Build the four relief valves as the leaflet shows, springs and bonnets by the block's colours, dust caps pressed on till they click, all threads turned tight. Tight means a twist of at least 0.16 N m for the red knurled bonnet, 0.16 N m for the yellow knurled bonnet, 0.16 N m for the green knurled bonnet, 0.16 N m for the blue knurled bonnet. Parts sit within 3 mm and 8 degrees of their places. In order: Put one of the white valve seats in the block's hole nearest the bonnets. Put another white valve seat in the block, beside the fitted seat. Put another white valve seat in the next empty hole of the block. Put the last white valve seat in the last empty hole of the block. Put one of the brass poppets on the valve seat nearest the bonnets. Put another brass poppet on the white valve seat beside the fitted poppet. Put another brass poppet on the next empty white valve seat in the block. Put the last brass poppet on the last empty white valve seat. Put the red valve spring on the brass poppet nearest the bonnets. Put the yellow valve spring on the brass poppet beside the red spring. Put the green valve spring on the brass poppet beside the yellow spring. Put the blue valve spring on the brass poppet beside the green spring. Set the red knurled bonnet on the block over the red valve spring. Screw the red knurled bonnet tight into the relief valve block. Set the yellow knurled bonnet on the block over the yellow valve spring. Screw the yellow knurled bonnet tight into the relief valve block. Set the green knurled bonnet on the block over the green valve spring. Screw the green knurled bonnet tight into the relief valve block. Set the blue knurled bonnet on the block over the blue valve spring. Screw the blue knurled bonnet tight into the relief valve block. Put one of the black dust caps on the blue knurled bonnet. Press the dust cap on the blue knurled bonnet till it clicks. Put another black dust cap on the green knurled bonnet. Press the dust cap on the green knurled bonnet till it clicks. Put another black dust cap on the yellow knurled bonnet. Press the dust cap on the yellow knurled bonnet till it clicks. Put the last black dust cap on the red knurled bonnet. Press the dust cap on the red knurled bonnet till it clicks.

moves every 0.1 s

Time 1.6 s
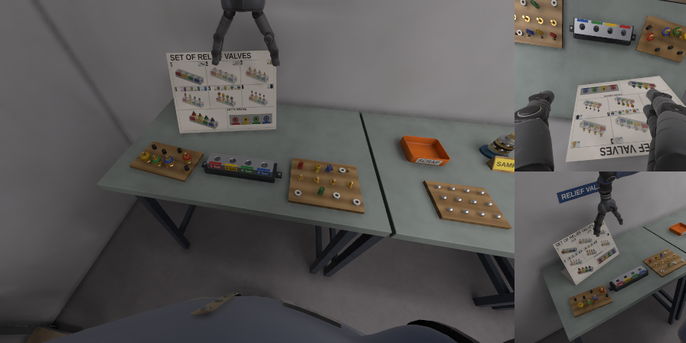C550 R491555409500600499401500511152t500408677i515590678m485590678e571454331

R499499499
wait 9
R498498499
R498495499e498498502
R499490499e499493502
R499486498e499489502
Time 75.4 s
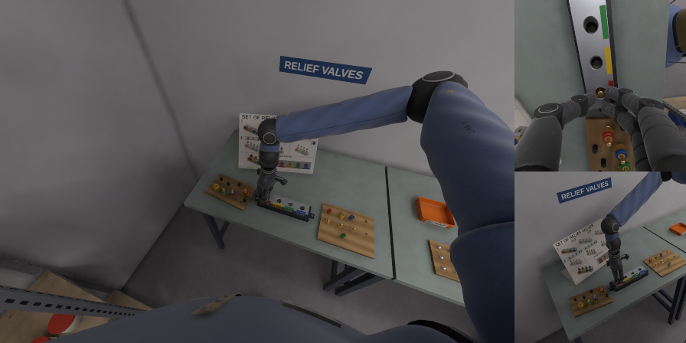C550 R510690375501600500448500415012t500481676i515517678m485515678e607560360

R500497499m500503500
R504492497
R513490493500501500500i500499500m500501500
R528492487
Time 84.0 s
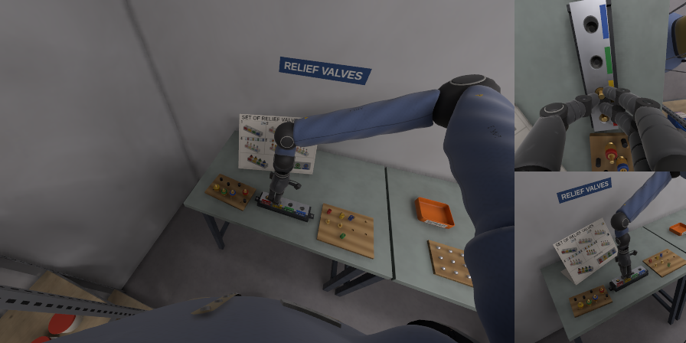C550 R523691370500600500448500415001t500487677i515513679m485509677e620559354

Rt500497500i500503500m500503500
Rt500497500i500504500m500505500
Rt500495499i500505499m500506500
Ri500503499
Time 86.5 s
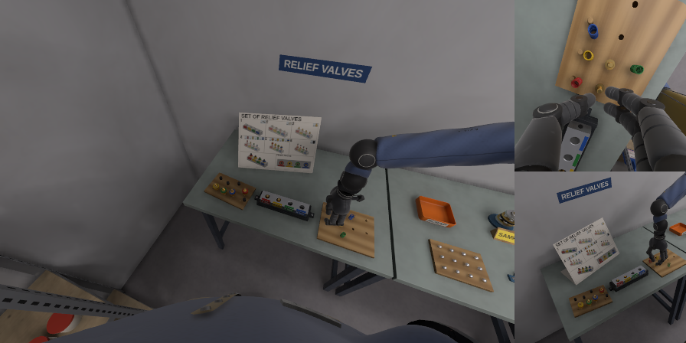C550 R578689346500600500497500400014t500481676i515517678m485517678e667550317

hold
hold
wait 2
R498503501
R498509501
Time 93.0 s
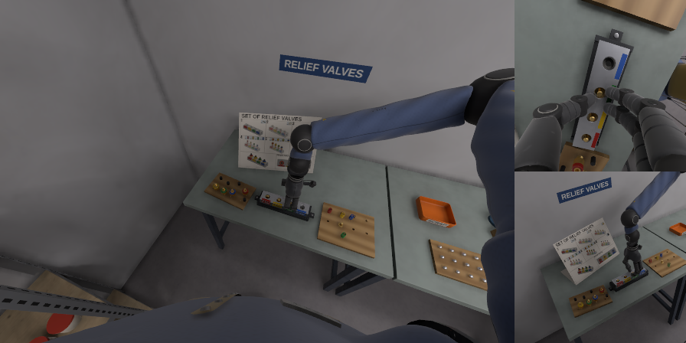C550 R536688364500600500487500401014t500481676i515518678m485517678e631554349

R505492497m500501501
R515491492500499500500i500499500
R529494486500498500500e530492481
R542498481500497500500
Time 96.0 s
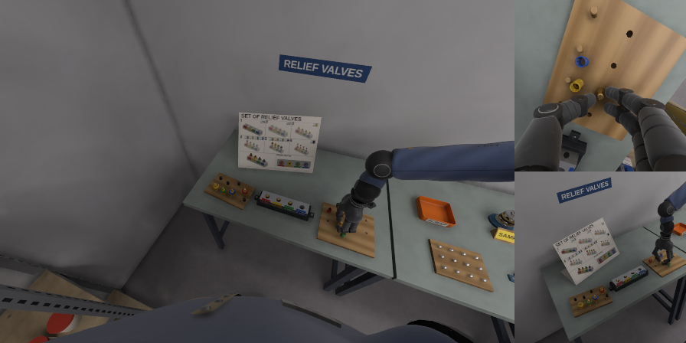C550 R590696342500600500502500400013t500481676i515517678m485517678e675554305

Rt500505500i500495500m500495500
hold
Rt500505500i500495500m500494500
Rt500505500i500495500m500494500
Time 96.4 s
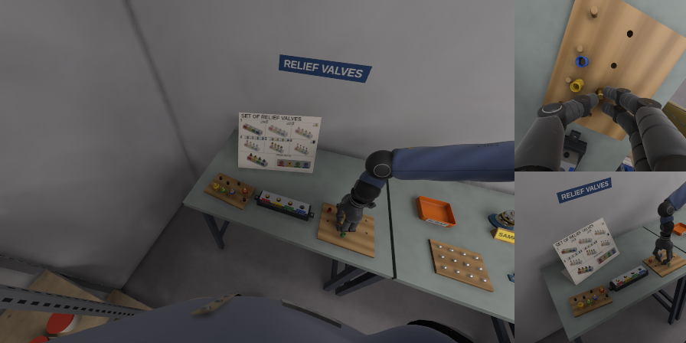C550 R590696342500600500502500400004t500486677i515513678m485512678e675554305

Rt500499500i500499500m500494500
Rt500501499i500498499m500499499
Rt500503498i500497498m500500498
Rt500505499m500500499
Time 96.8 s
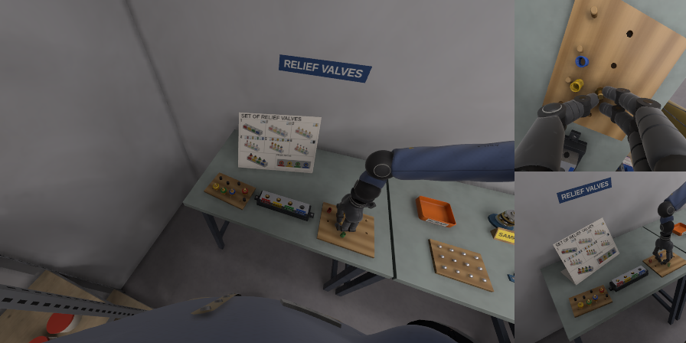C550 R590696342500600500502500400001t500487676i515513678m485509677e675554305

R497495500t500504499i500497499
R494489501i500496499
R484485505500501500500t500502499
R470484511500503500500
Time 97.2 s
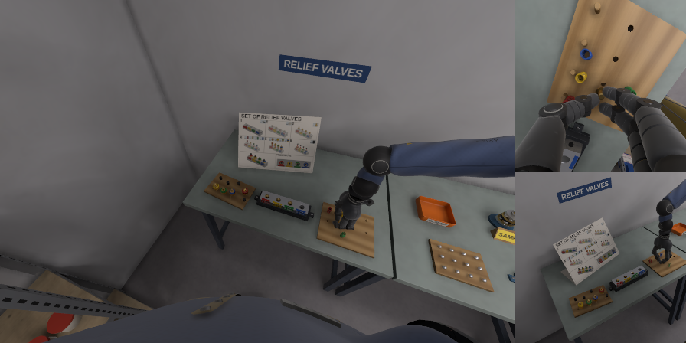C550 R586692344500600500501500400001t500488676i515513678m485508677e674552307

R458485518500505500500
R449486522500506500500e464492547
R447487522499506500500
R449487521500506500500
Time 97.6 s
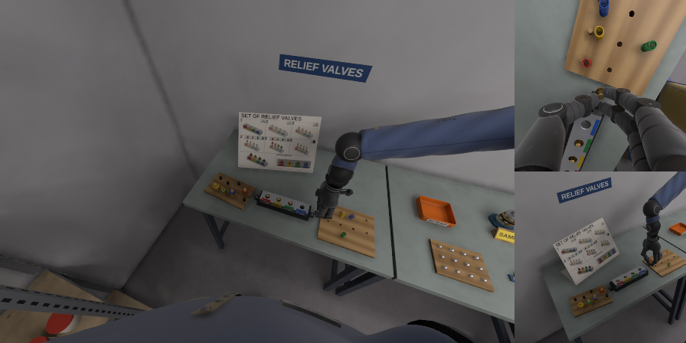C550 R565686353500600500493500400001t500487676i515513678m485508677e659549326

R455490517500505500500
R463493514500504500500e471500526
R472495511500503500500e477499520
R480497508
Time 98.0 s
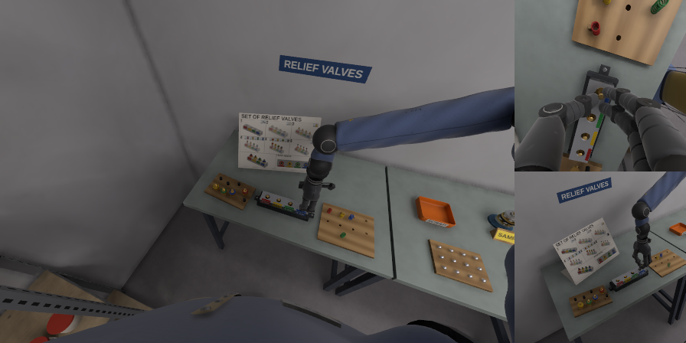C550 R551685359501600499487500401001t500487676i515513678m485508677e646549338

R487500505
R493500502
R496501500
hold
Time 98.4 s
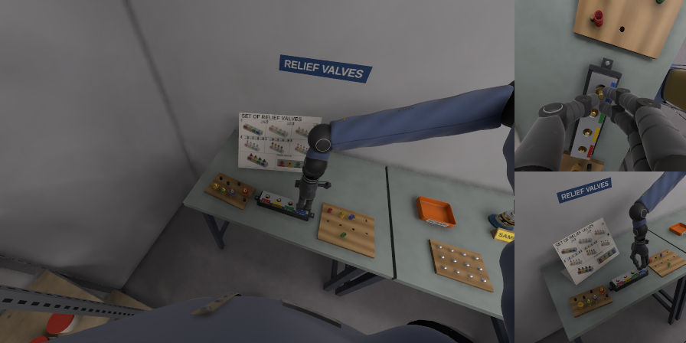C550 R549685360500600500487500401001t500487676i515513678m485508677e642550341

hold
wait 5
R500500499
R500502499
R500504500
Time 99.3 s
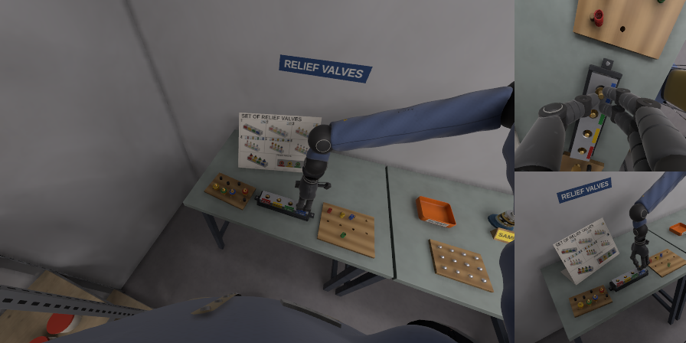C550 R549686360500600500487500401001t500487676i515513678m485508677e643551341

R500504500
R499504499
R499504499
hold
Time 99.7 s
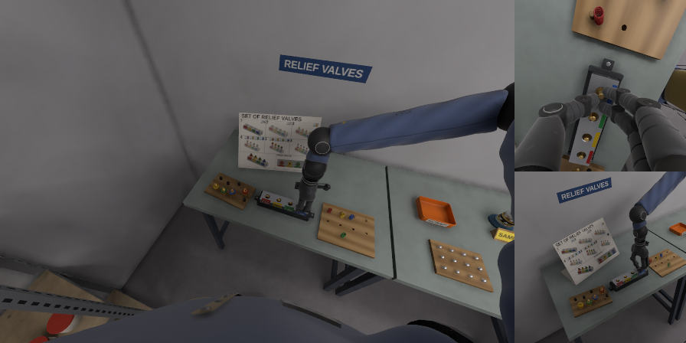C550 R549688360500600500487500401001t500487676i515513678m485508677e642552341

R499500499
hold
hold
hold
Rt500501500i500498499
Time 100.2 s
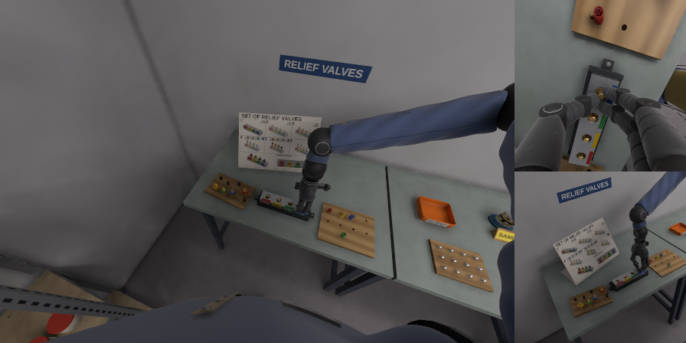C550 R549689360500600500487500401001t500487676i515513678m485508677e643553341

Rt500499500i500499500
Rt500498500i500502500m500502500
Rt500497500i500503500m500503500
Rt500496500i500504500m500505500
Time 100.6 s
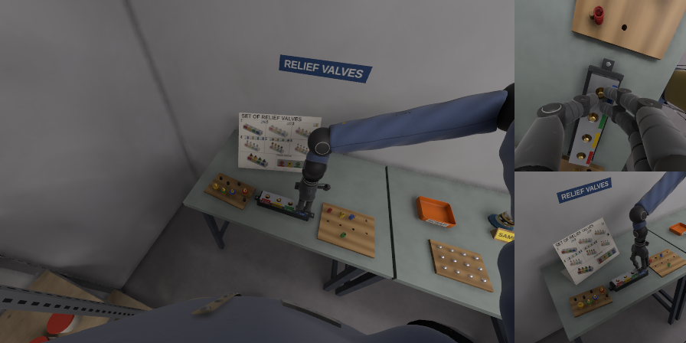C550 R549689360500600500487500401005t500485677i515515679m485510677e643553341

Rt500493500i500507500m500509501
Ri500505500m500509501
hold
hold
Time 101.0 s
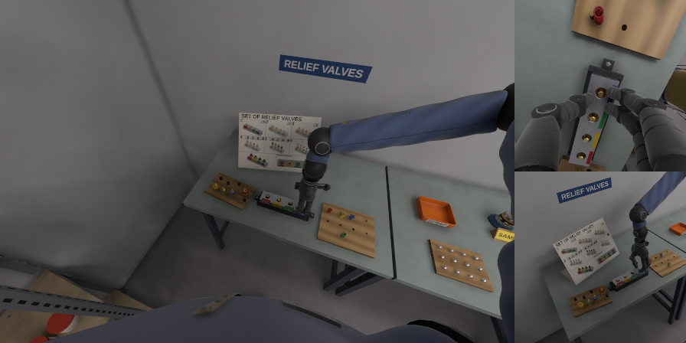C550 R549689360500600500487500401019t500478677i515520679m485519678e643553341

hold
R501496499
R505492499500499500500
R516491498500494500500
R531496496500486500500
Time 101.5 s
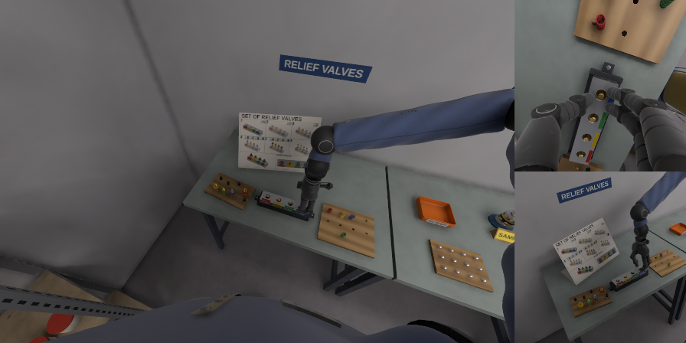C550 R553686360500600500491500400019t500478677i515520679m485520678e646551338

R542501494500479500500e533493471
R547503494500474500500e534493468
R544503495501475500500e532495468
R537504495500480500500e526496472
